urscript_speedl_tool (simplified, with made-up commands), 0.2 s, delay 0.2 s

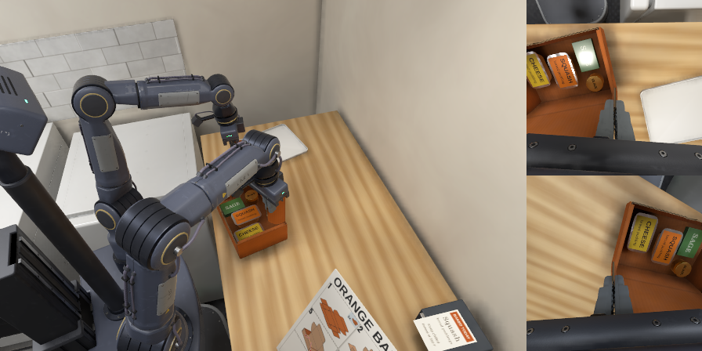R -26 736 596, 5 100 5, -68 0 73, 2. L -134 737 832, 7 100 1, -12 0 99, 2. Base. Camera 933, -4 72 70, 100 6 0

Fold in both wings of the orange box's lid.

right: speedl(in_tool([-0.004, -0.041, 0.001, -0.06, 0.01, -0.71]), a=5)
right: rq_move(255)
left: speedl(in_tool([-0.003, 0.042, 0.001, 0.07, 0.00, 0.72]), a=5)
left: rq_move(255)
set_base([0.000, 0.000, 0.00])
